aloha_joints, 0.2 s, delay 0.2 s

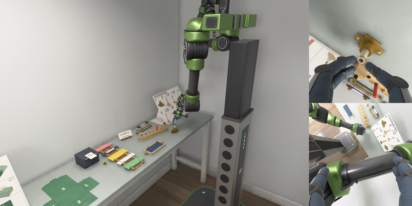R joints 17 81 134 -12 109 0, 246 -234 1629, 10 8 -99, 89 -45 5, 126, tips 0 -75 146, 12 74 147, -12 74 147. L joints -49 7 75 -22 -100 -7, 430 -63 904, 44 -13 -89, -39 86 -32, 19, tips 0 18 145, 12 -18 147, -12 -17 146. Torso joints 832. Base. Camera -557 1335 1723, 61 -71 -35, -76 -65 -3
[-0.850, 0.129, 1.314, -0.382, -1.743, -0.124, 0.15, 0.000, 0.018, 0.145, 0.012, -0.018, 0.147, -0.012, -0.017, 0.146, 0.289, 1.411, 2.339, -0.207, 1.901, 0.006, 1.00, 0.000, -0.075, 0.146, 0.012, 0.074, 0.147, -0.012, 0.074, 0.147, 0.832, 0.000, 0.000, 0.000]

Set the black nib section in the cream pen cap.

[-0.654, 0.244, 1.255, 0.077, -1.865, 0.316, 0.15, 0.000, 0.018, 0.145, 0.012, -0.018, 0.147, -0.012, -0.017, 0.146, 0.289, 1.410, 2.338, -0.207, 1.902, 0.006, 1.00, 0.000, -0.075, 0.146, 0.012, 0.074, 0.147, -0.012, 0.074, 0.147, 0.832, 0.000, 0.000, 0.000]
